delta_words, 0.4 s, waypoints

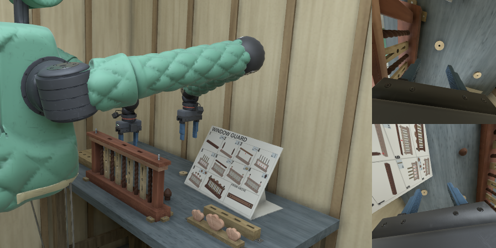R 32 428 1620, 0 100 -1, -74 -1 -67, 64. L -240 500 1661, 0 100 -1, 74 1 67, 64. Base. Camera 666, 1 22 97, 100 -5 0

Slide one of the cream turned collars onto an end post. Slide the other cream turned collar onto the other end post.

R left 8 down 92 away 110 tipaway 0 L left 1 down 122 away 28 tipaway 0 B500500500
